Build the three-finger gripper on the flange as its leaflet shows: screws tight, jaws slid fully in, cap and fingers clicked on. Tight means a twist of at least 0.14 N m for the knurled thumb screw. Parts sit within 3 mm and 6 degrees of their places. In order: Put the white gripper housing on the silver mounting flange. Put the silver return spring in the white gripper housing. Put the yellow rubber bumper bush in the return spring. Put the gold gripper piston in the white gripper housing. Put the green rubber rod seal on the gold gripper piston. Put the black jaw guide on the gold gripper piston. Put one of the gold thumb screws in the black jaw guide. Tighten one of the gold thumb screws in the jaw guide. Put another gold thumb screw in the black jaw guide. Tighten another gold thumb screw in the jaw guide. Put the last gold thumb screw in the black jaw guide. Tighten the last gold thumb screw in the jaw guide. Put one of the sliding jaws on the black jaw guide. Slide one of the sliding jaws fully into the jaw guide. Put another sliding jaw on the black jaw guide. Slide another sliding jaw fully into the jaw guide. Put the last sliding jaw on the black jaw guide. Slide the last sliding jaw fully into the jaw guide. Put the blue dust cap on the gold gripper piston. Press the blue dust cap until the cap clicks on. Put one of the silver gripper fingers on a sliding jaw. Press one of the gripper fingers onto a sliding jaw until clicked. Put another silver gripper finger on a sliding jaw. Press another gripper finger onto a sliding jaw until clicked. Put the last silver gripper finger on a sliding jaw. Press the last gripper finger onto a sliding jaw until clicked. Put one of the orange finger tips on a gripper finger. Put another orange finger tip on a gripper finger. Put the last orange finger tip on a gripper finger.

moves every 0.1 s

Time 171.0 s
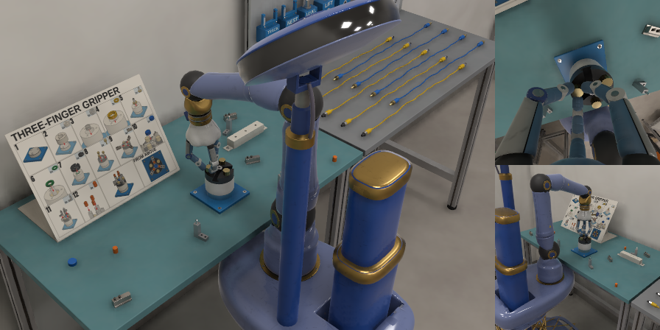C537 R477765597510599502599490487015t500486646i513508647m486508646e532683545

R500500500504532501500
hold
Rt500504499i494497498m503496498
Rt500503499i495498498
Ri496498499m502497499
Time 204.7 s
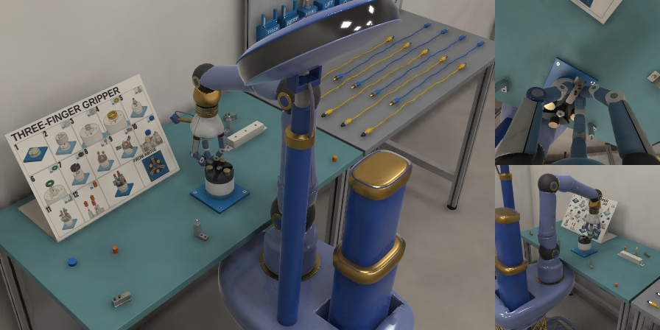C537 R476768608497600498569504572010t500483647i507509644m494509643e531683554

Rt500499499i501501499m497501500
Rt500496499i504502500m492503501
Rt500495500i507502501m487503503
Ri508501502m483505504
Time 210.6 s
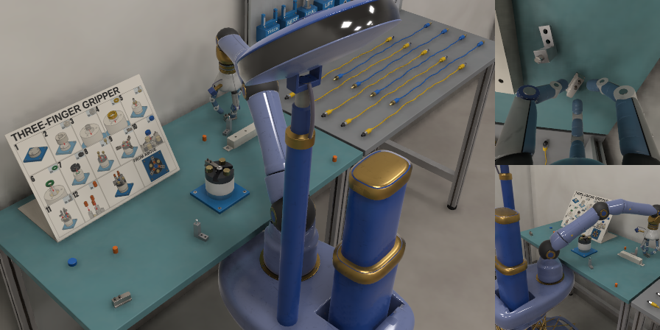C537 R489784696500600501454499589034t500475647i521512646m479512647e512717617

R500509500
R500507500
R500504500
hold
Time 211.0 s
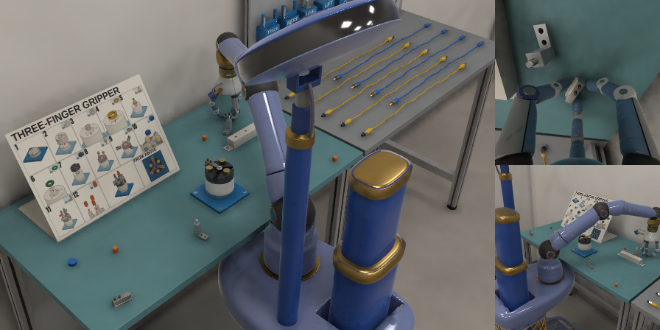C537 R489787696500600502454499589034t500475647i521512646m479512647e512717617

hold
Rt500503500i498499500m502499500
Rt500508500i493496500m507496500
Rt500512500i490494500m510494500
Rt500506500i495497500m505497500
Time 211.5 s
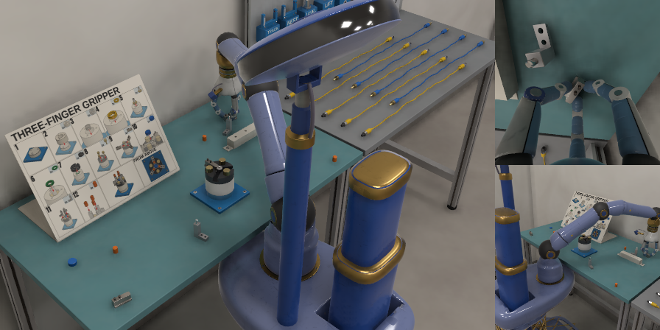C537 R489787696500600502454499589019t500483647i515509647m485509647e512717617

Rt500507497i491495496m510494495
Rt500516490i481488487m520487486
Rt500525484i472482477m529482476
Rt500526483i477483480m523483480
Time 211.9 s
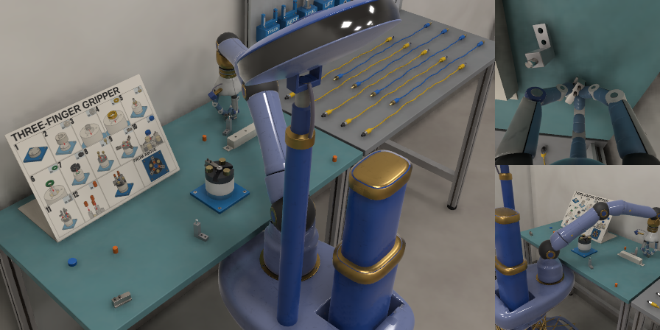C537 R489787696500600502454499589006t500485645i506507642m495507642e512717617

Rt500525484i478484481m522483480
Rt500525485m522483481
hold
hold
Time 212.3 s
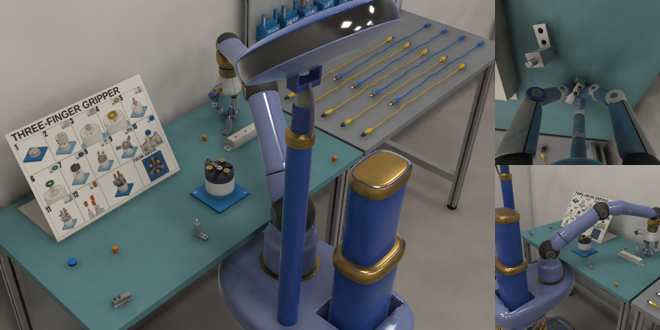C537 R489787696500600502454499589006t500485645i505507642m495507642e512717617

R500496500
R500490499
R500480496500499500500
R499470490500498500500
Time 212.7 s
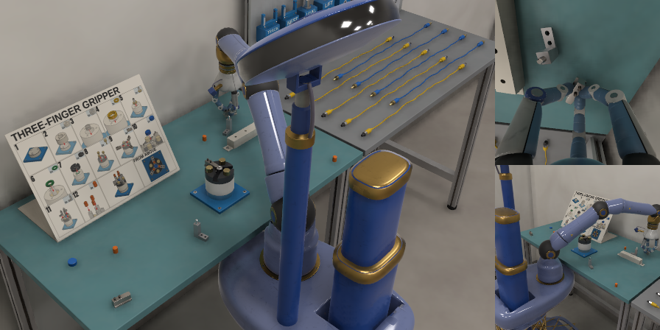C537 R489781695500600502453498588006t500485645i505507642m495507642e512716616

R497461477500495500500
R496458463500492500500
R496461452500490499500
R495467447499489499500
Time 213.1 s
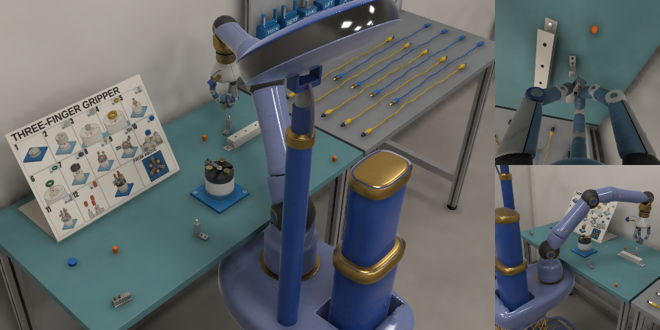C537 R487765678500600503443498582006t500485645i505507642m495507642e514702603

R494472444499489499500
R495476442499488499500
R494480440499488499500
R494483440498488499500
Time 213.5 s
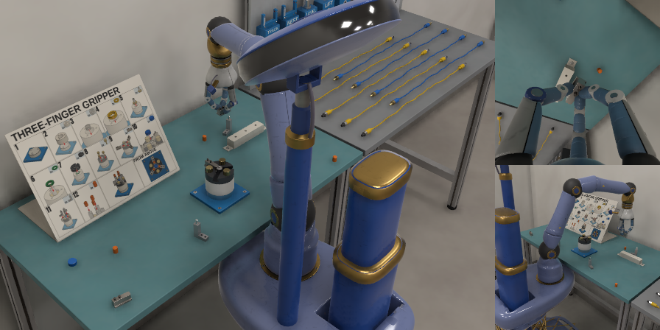C537 R485755653501600503429498571006t500485645i505507642m495507642e519689581

R494486439498487499500
R493488439498487499500
R493490437499487499500
R493493437499487499500
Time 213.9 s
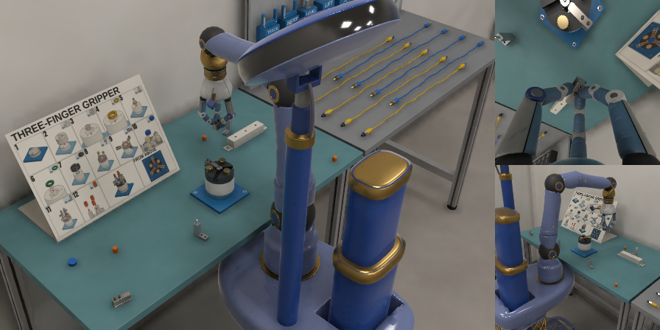C537 R482751626502600504417499556006t500485645i505507642m495507642e527683560

R494497437498487499500
R494500438498487499500
R494504439498487499500
R493509439498488499500
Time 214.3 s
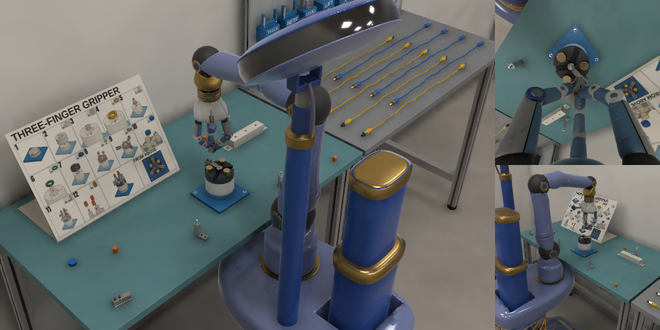C537 R480752600503600503408501539006t500485645i505507642m495507642e536683544

R493519442498488499500
R495527448499489499500
R497531465499493499500
R498531482498496500500
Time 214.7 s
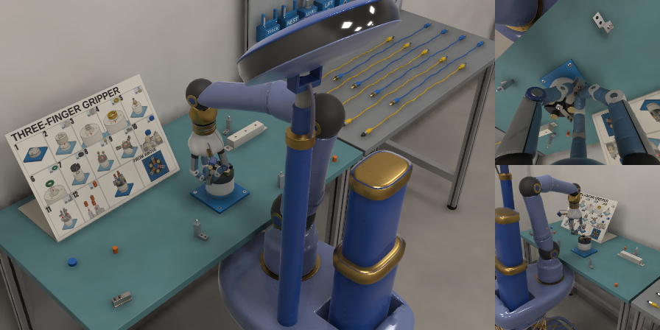C537 R478764581504600503404503527006t500485645i505507642m495507642e542685535

R500522497498498500500
R503511506
hold
hold
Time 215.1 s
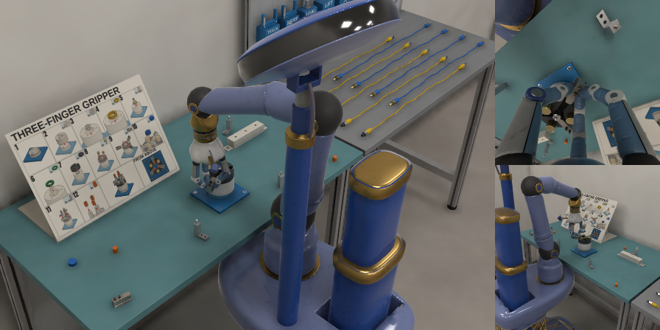C537 R479768582504600502403503525006t500485645i505507642m495507642e541684537

hold
R501500501501500501500
R502500502502500501500
R502499503
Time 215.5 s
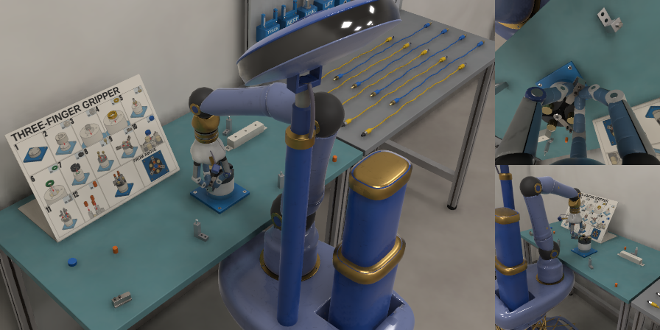C537 R479768583503600504403502525006t500485645i505507642m495507642e542685536

R502499505
R501500505
R501500503
hold
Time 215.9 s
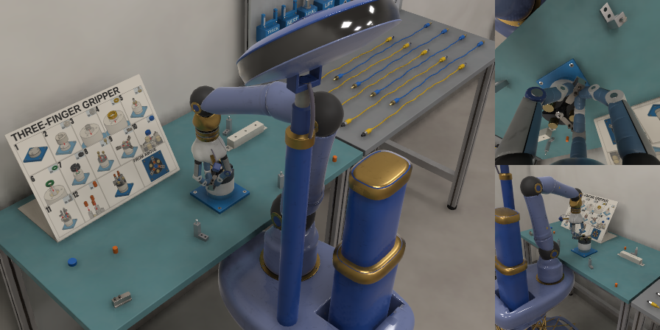C537 R480768584503600504403502525006t500485645i505507642m495507642e542685536

hold
hold
R501500504
R502500508t500519490i483487487m517487486
Rt500507497i494495496m506495496
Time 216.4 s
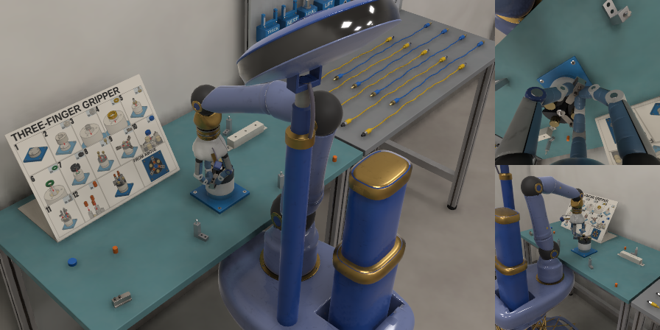C537 R480769586503600504403502525006t500485645i506507642m495508643e541684537

Rt500499500i501500500m499500500
Ri501501500m499501500
Rt500499499m498501500
Rt500499499i501501499m497501500
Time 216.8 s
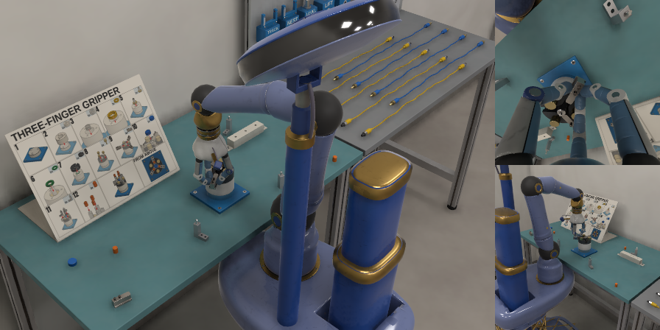C537 R480768586503600504403502525011t500482646i508509643m495508643e541684537

Rt500498499i501501499m496501500
Rt500498500m495502501
hold
Rt500501500m494502502
Rt500501500m494502502
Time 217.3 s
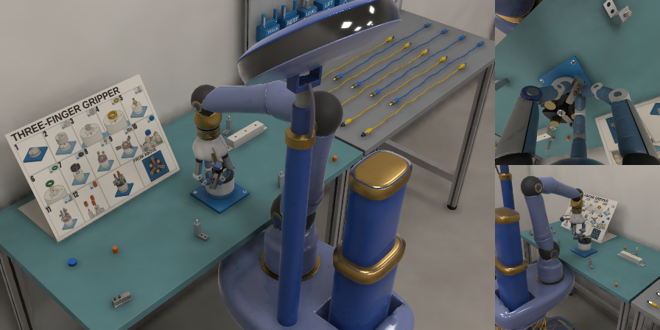C537 R480768586503600504403502525013t500481645i509509642m494509642e541684537

R499498500m493502502
R499497497500500501500m493503502
R498498493499500501500m493503502
R497500488498500502500
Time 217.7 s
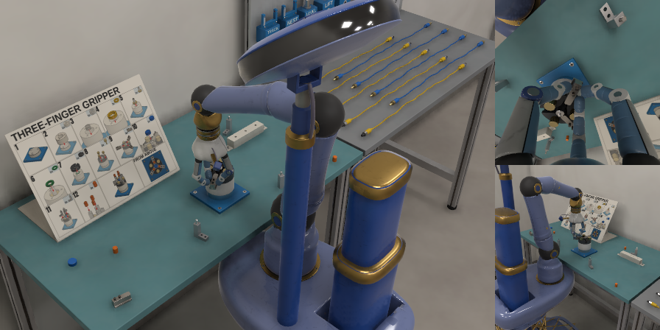C537 R480768584502600503403501525017t500481645i509510642m488511643e542685536

R495501486498500502500m501499500
R495501487498500502500m504498500
R489501493m504498499
R485502500t500499500i503501501m499500500
